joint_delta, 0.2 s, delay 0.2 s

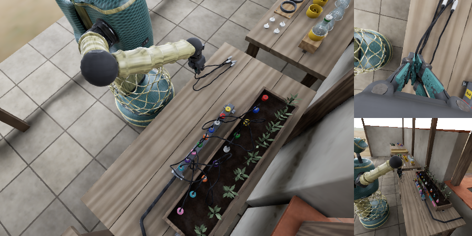R joints 130 26 55 126 112 45 2, 549 46 91, 4 24 -97, 99 -16 0, 5. Torso joints 511. Camera 931 -605 1100, -28 30 -91, 81 59 -5

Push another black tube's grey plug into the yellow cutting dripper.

R534506571455597583457496
